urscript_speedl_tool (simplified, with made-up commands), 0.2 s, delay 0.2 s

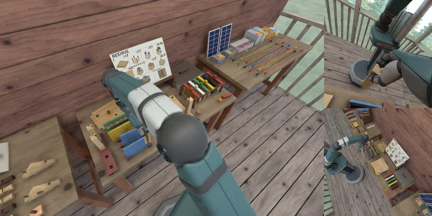R -75 537 307, 24 97 8, 35 -1 -94, 23, tips 19 29 124, 24 68 125, 4 67 123. Base. Head 40 53. Camera 873, 0 80 61, 100 0 0

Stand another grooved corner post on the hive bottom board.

speedl(in_tool([0.001, 0.003, 0.000, 0.00, 0.00, 0.00]), a=5)
rq_move(233)
set_thumb([0.000, 0.000, 0.000])
set_index([0.000, 0.000, 0.000])
set_middle([0.000, 0.000, 0.000])
set_base([0.071, 0.000, 0.06])
set_head([0.00, 0.00])
